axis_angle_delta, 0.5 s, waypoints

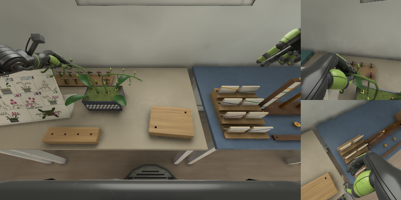R 431 -365 435, -2 55 -83, 44 -74 -50, 25, tips 15 27 124, 23 67 125, 6 67 125, -10 40 66, -21 39 60. L 559 392 304, 31 -40 -87, -85 -52 -7, 0, tips 15 -45 124, 23 -53 126, 6 -52 125, -10 -42 58, -22 -41 53. Base. Head 0 54. Camera 95 0 683, 58 0 -81, 0 -100 0

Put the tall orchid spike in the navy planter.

right position: 0.0 0.0 0.0; gripper: 2.5; thumb: 0.0 0.0 -0.1; index: 0.0 0.0 0.0; middle: 0.0 -0.1 0.0; ring: 0.0 0.0 0.0; little: 0.0 0.0 -0.1
left position: 0.0 -0.1 -0.6; rotation: 0.42 -0.91 0.04 0.1; thumb: 0.0 0.5 0.0; index: 0.0 -0.4 0.0; middle: 0.0 -0.4 0.0; ring: 0.0 0.0 0.1; little: 0.0 0.0 0.1
base: 0.0 0.0 0.0
